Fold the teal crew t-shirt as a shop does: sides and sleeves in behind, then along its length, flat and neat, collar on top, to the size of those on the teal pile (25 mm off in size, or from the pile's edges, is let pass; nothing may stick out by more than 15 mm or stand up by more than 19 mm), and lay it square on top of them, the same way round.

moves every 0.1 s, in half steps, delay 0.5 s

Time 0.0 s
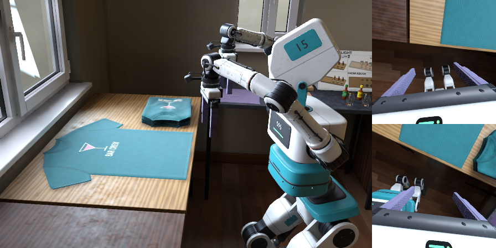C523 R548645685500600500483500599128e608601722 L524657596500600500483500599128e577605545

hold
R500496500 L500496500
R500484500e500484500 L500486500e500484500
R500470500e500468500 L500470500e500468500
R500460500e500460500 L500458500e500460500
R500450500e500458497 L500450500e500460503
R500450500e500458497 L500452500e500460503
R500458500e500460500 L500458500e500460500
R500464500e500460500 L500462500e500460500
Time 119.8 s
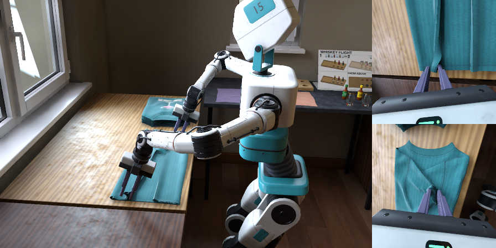C523 R490716694466594503594534492032e550626752 L444717568466594503594534492035e517632514

R531480497500500500507e516488508 L529482496500500500505
R528472497 L529472496
R527464499500500500503 L527462496500500500503
R525456498 L524456499
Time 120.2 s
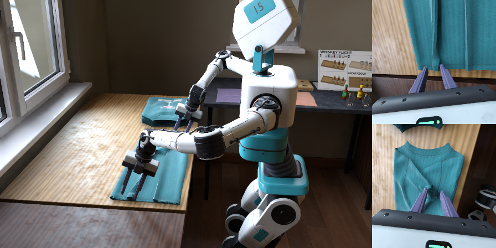C523 R493714694466594503594534492041e552626753 L448715568466594503594534492044e519632512

R521454499 L521454499
R515460497 L517460498
R510468498 L511466499
R506482499 L506482499
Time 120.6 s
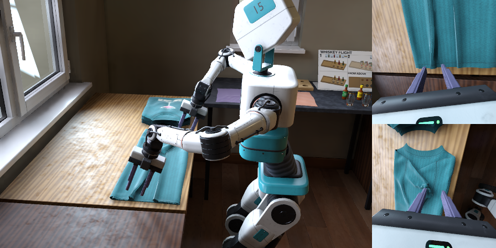C523 R499708694466594503593534492051e555623755 L454710567465594503593535492052e523630508

R503494500
hold
hold
R494502501500500500490 L500498516501500498490
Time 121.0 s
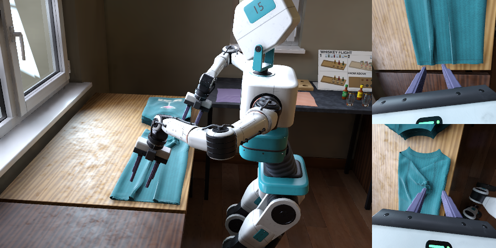C523 R504699693466594503593534492051e560620757 L458700567465594503593535492052e527628505

R489502501500500500480 L500496534504500495480
R487502503500500503500 L498498543504502495500
R489502501500500503471 L499498546505502497471e475492521
R487502500 L502496551507500495500e474492522
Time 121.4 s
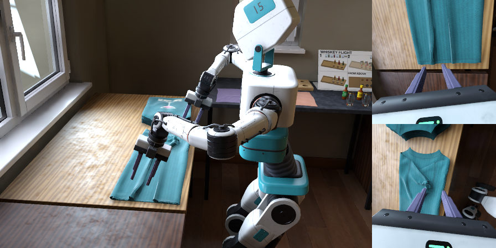C523 R504697693466594503594534492051e561619757 L459699567466594503593535492052e527627505

R484504500500500503484 L501496555507500495461e471496525
R483504502 L500498560507502495500e469494531
R485504503500500503494 L500498562507502495461
R483504502500500503500 L499496564507502495500
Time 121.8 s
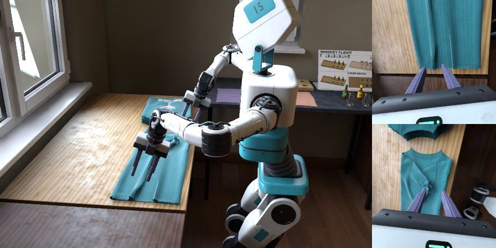C523 R502698693465594503593535492039e560619756 L458698574468595506594532492052e523627508

R482504500500500503500 L501498568509502495500
R482506500499500504500 L503500572509502495500
R483508502501500506500 L502498577509502495500
R482508503 L503498578511502493500
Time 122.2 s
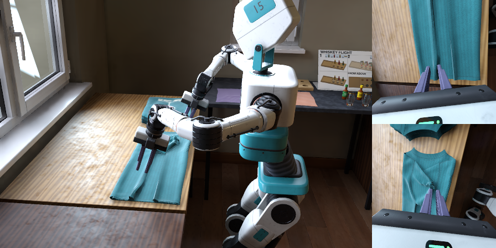C523 R498699693464593503593537492003e558619756 L458698587472595511595529493013e517625514

R480508502500500503500e491496495 L503498578511502493500e472500550
R482508500499500504500 L503498581511502493500e471500554
R482508500501500506500 L505500582509502495500e474502554
R483510502 L505500582511502493500
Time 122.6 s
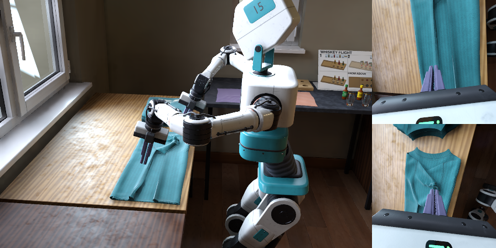C523 R494700694461592503592539492002e557620755 L459697602476596517596525493004e509626523

R483510502500500503500 L505500582511502493500
R482510500501500506500 L508502584511502493500
R483510502 L507504586511502493500
R484510500500498503500 L507506586511502493500
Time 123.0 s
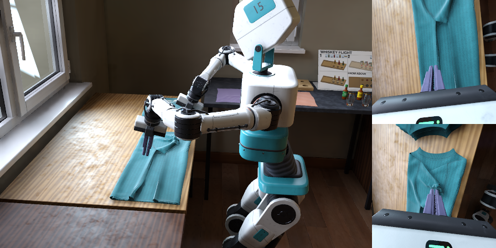C523 R490702694458591504590542492002e555620754 L459697620482595525598520493004e503626534

R484510500499498504500 L508508584509500495500e489508561
R486512501501500506500 L509512583509500495500
R486514501 L508512582511502493500
R486514501500500503500 L507514579511502493500
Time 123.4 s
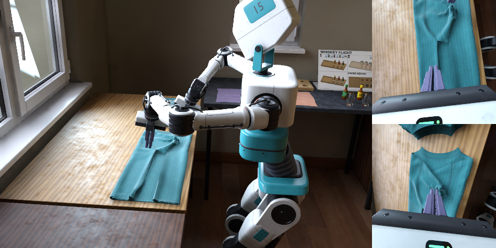C523 R486704694456590504589545492002e553622753 L461697639488594532599515493004e498628546

R486514501500500503500 L507516576509502495500
R489512501499500504500 L507516570509502495500
R490512500499500504500 L506516565509500495500
R489514501500500503500 L507516560508500496500e507514548
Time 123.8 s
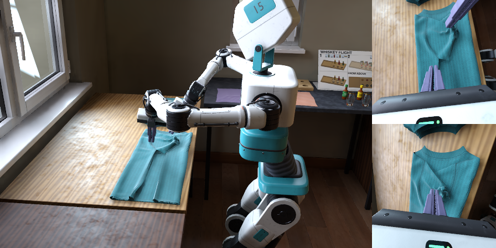C523 R483707694453588504588547493002e552623753 L463700658493592539599510493004e495631561

R489514501500500503500 L507518555508502496500
R492512501500500503500 L505520548507502495500
R494512501500500503500 L504522545507500495500
R493512502 L505526538507500498500
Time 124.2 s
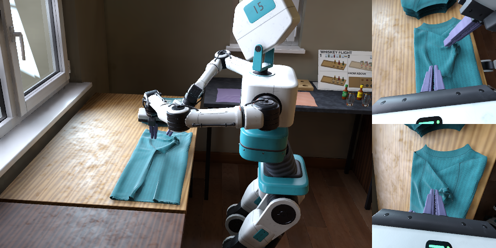C523 R480710695451587504587549492002e551625752 L464703675499589545600506492004e495637574

R494512501500500503500 L506530534507500498500
R493508499 L503532531505500497500
R496508499 L502528525504500498500
L501516514
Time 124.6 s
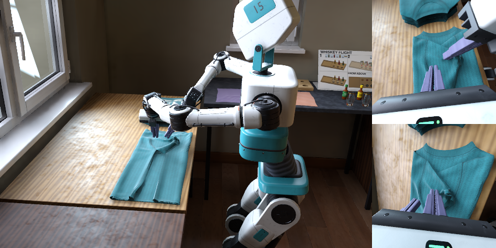C523 R478713695449586504586551492002e549627751 L465707687503587550600502491004e497642585

hold
L500500500500500500500
hold
R499500502
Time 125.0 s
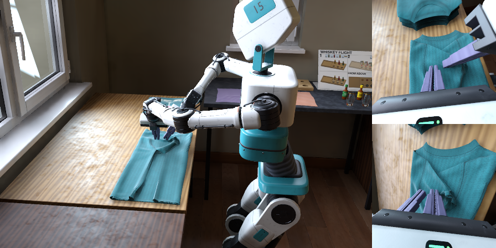C523 R476715695448585505585552492002e549629751 L466714694505584553600500491004e500647593

hold
L500504500
L500506500
L500508500
L500508500
L500506500
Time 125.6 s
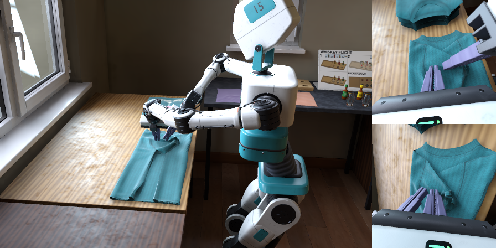C523 R476715695448585505585552493002e548629751 L466715695505584554600500491004e502648595

L500506500500500500497
L500508500
L500508500
L500508500500500500509
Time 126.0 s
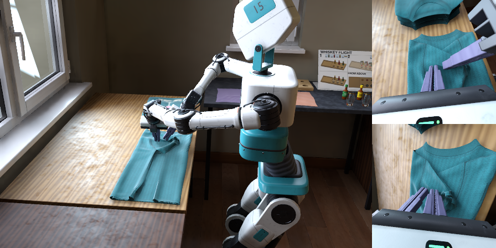C523 R476715695448585505585552492002e549629751 L466717695505584554600500491004e502649595

L500508500
L500508500
hold
hold
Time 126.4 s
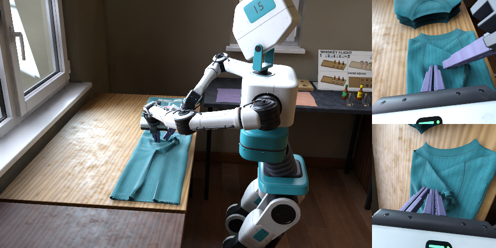C523 R476715695448585505585552492002e549629751 L466718695505584554600500491000e502650596

hold
L501508498
hold
hold
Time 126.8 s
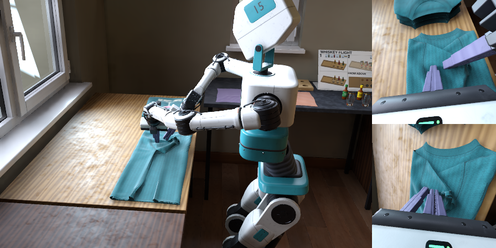C523 R476715695448585505585552493002e549629751 L466718695505584554600500491002e502650596

L501510498
hold
R500506500502500501500
R501510498500500503500
R503512497
R506510499
R507508501
R508506499
R508504499
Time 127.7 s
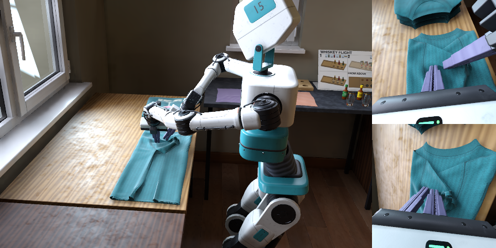C523 R476716695447585505585553493002e548630751 L466719695505584554600500491002e502650596

R510502500
R513502500
R513502500
R511502499
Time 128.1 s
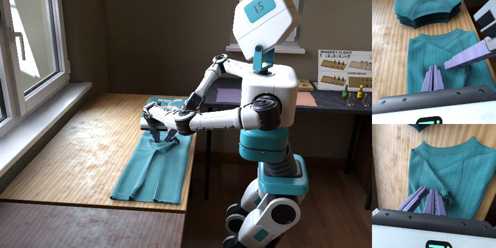C523 R477718695447584505584554493002e549631751 L466719695505584554600500491002e502650596

R510502500
R511502499
R511502499
R511502499
